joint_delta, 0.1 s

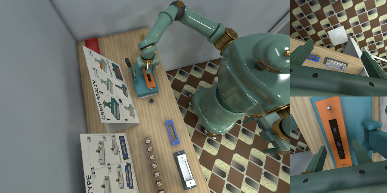R joints 140 46 -109 90 -109 112 -78, 612 -281 111, -1 -1 -100, 99 -13 0, 59. L joints 156 55 -78 119 -107 153 -167, 381 239 277, 0 0 -100, 0 100 0, 110. Torso joints 92. Base. Camera 794 150 876, -13 -35 -93, -92 38 -2

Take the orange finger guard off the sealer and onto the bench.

R490506484516510463525500 L501500500500500501499500 B500500500
